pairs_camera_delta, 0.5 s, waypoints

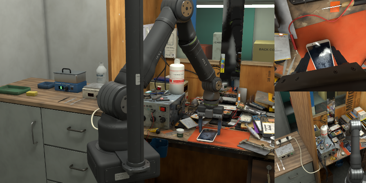R 334 182 1601, 1 97 25, 92 9 -38, 73. Camera 597, -1 -97 -25

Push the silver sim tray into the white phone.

position x=+3 y=+0 z=-2 rotation rx=+0.0 ry=+0.0 rz=-0.1 grip=+10
